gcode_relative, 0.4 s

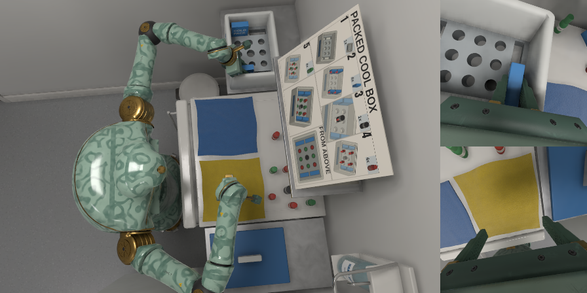R 458 -88 163, 0 0 -100, 0 -100 0, 110. L 554 429 97, 54 0 -84, 4 -100 2, 24. Base. Camera 423 -138 1277, 1 21 -98, 100 -5 0

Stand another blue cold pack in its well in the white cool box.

T2 G91 G1 X0.0 Y0.0 Z1.0 A0.0 B0.0 C0.0 S0.3
